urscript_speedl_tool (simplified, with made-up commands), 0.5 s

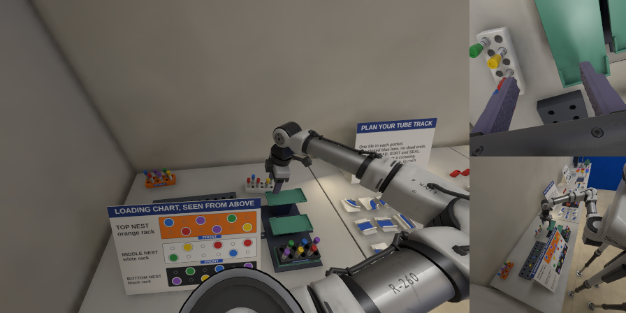R 150 501 398, -2 100 0, 3 0 -100, 66. Base. Camera 1464, 0 67 74, 100 0 0

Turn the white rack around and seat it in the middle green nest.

speedl(in_tool([-0.044, -0.157, 0.090, -0.01, 0.00, 0.06]), a=5)
rq_move(101)
set_base([0.000, 0.000, 0.000])
